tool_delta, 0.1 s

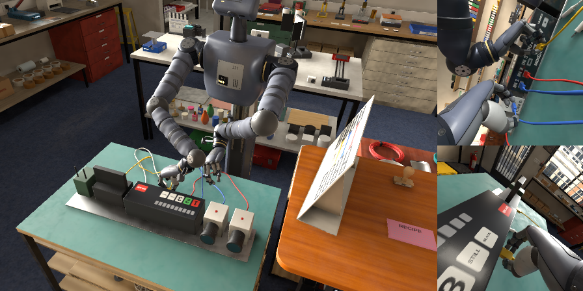R -179 922 897, -9 100 -3, -95 -7 31, 15, tips 14 31 124, 23 61 125, 5 61 125, -10 43 56, -22 42 51. L 17 881 917, 24 80 -55, 61 32 73, 28, tips 15 -25 124, 24 -68 125, 6 -69 125, -10 -40 66, -21 -39 60. Base. Camera 979, 2 60 80, 100 -4 0

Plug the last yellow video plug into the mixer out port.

R502499500500501500485t503525491i499489495m500487494r500499500l500500500 L500500500500500500501t500501500i500500500m500500500r500501500l500500500 B500500500
